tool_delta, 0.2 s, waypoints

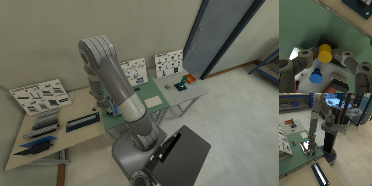R -305 805 409, 0 100 0, -76 0 65, 24, tips 0 -26 175, 30 98 175, 0 22 177, -30 95 177. Base. Head -45 53. Camera 885, 0 80 60, 100 0 0

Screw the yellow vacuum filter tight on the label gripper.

R498500500500500502503t500498500i500501500m500502500r500500500 B500500500
